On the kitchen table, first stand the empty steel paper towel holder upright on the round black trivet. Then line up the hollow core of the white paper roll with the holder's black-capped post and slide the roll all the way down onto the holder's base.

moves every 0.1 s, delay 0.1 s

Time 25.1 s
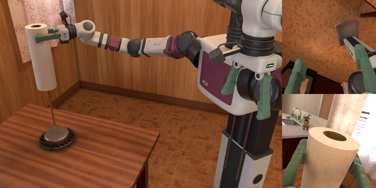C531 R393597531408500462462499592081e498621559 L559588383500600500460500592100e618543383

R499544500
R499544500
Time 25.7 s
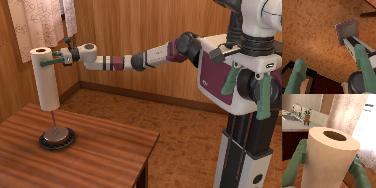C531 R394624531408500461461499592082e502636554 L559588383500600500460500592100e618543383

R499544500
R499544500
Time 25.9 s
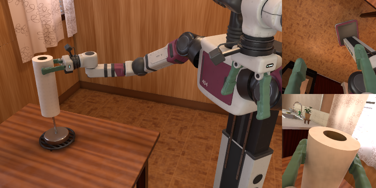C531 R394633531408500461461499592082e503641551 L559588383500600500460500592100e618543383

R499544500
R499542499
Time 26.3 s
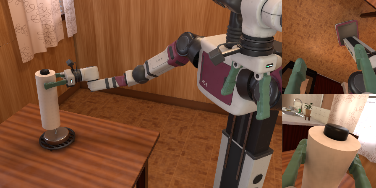C531 R393650531408500461461499592081e503646543 L559588383500600500460500592100e618543383

R500525500
R500515499
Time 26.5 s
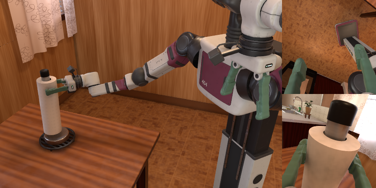C531 R393656531408500461461500592080e503647540 L558588383500600500460500592100e618543383

R501510499
R501507499
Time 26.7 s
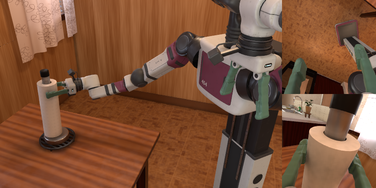C531 R393659531408500461461499592080e502647539 L558588383500600500460500592100e618542383

R500505500
R500503500
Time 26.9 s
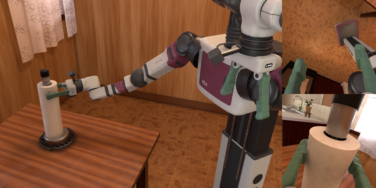C531 R393659531408500461461499592080e501646538 L559588383500600500460500592100e618542383

hold
R500503501
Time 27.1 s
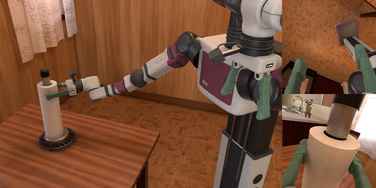C531 R393659530408500461461499592080e501646538 L559588383500600500460500592100e618542383

hold
R499500500
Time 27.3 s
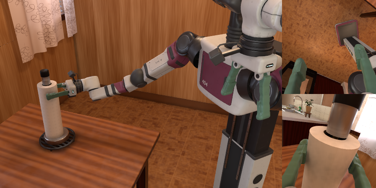C531 R393660531408500461461499592079e501646538 L559588383500600500460500592100e618542383

hold
hold
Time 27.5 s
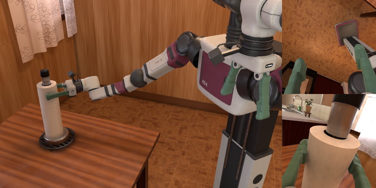C531 R393660530408500461461500592079e501646538 L559588383500600500460500592100e618543383

hold
R501500500500500501521
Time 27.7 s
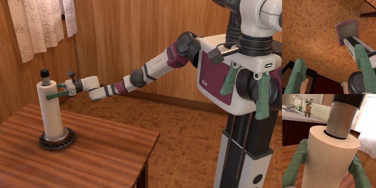C531 R393660530408500461461500592079e501646538 L558588383500600500460500592100e618542383

hold
hold
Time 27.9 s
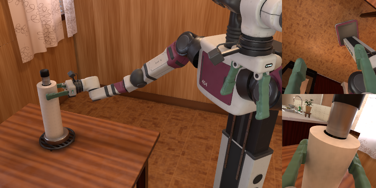C531 R393660531408499461461499592081e501646538 L559588383500600500460500592100e618542383

R500500500
hold
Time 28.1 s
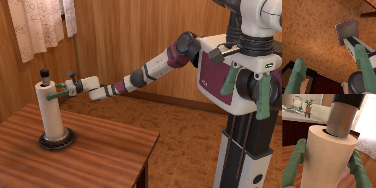C531 R393660530408499461461499592097e501646538 L559588383500600500460500592100e618542383

hold
hold
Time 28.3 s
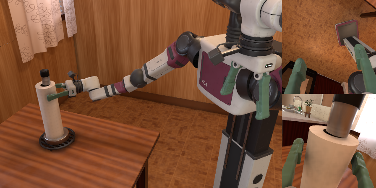C531 R393660531408499461461499592100e501646538 L559588383500600500460500592100e618542383

R504500502
R508502505500500499500
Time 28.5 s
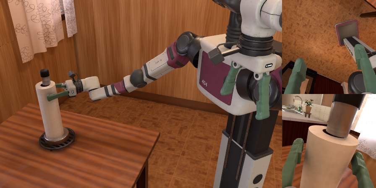C531 R394660531408499461461499592100e502647538 L559588383500600500460500592100e618542383

R517502509
R526500512
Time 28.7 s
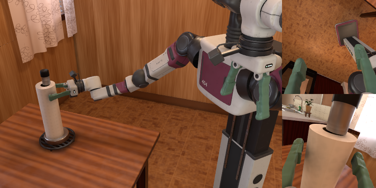C531 R397660532408501462462500592100e507649542 L558588383500600500460500592100e618542383

R534499516
R540499518
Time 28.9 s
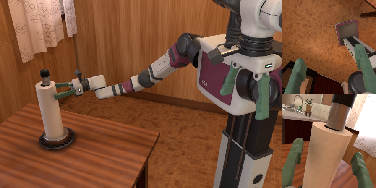C531 R405660536408501462462500592100e515652550 L558588383500600500460500592100e618542383

R539500516
R533500514500500501500
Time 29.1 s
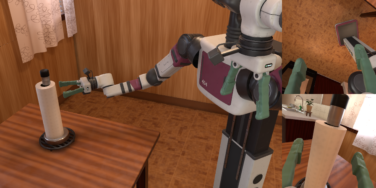C531 R414660540408501462462500592100e525654557 L559588383500600500460500592100e618542383

R522500510
R513500505
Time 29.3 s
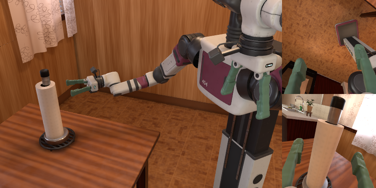C531 R419660542408500462462500592100e531653562 L559588383500600500460500592100e618542383

R506500503
hold
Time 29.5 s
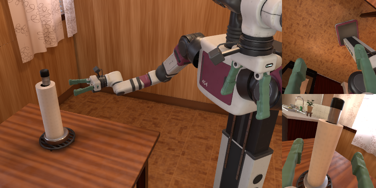C531 R421660542408500462462499592100e533653563 L559588383500600500460500592100e618543383

R500500500
hold
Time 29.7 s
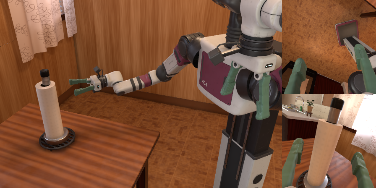C531 R421660542408500462462499592100e533652563 L559588383500600500460500592100e618543383

hold
hold
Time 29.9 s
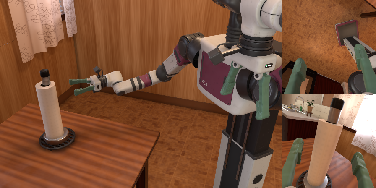C531 R421660542408500462462499592100e533653563 L559588383500600500460500592100e618543383

hold
hold
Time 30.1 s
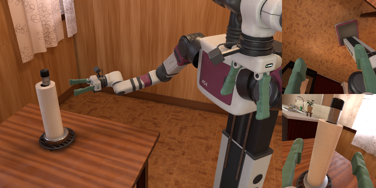C531 R421660542408500462462499592100e533653563 L559588383500600500460500592100e618543383

hold
hold
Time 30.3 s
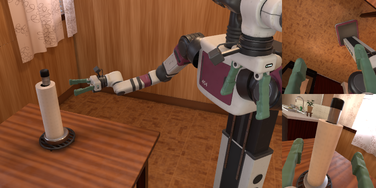C531 R421660542408500462462499592100e533653563 L559588383500600500460500592100e618543383

hold
